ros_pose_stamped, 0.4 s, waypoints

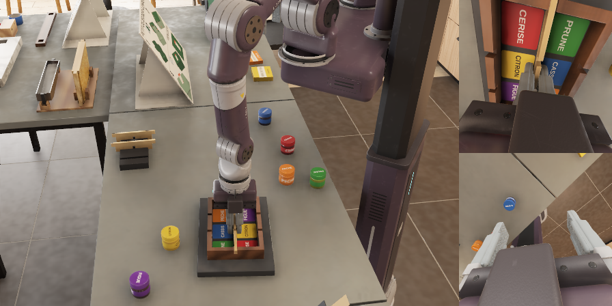R 317 -146 1081, 0 0 -100, 0 -100 0, 94. L 104 453 835, 0 2 -100, 86 52 1, 10. Base. Camera -352 1262 1707, 41 -71 -58, -87 -49 -1
right_pose: {position: {x: 0.3173, y: -0.1455, z: 1.0814}, orientation: {x: 1.000, y: 0.000, z: -0.001, w: 0.001}}
right_gripper: {position: 0.0940}
left_pose: {position: {x: 0.1042, y: 0.4534, z: 0.8355}, orientation: {x: -0.492, y: -0.871, z: -0.007, w: 0.004}}
left_gripper: {position: 0.0096}
base: {forward: 0.0000, left: 0.0000, turn_left: 0.000}

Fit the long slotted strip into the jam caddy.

right_pose: {position: {x: 0.3173, y: -0.1457, z: 1.0813}, orientation: {x: 1.000, y: 0.000, z: -0.001, w: 0.001}}
left_pose: {position: {x: 0.1044, y: 0.4529, z: 0.8304}, orientation: {x: -0.492, y: -0.871, z: -0.005, w: 0.001}}
left_gripper: {position: 0.0001}
base: {forward: -0.0001, left: 0.0000, turn_left: 0.000}
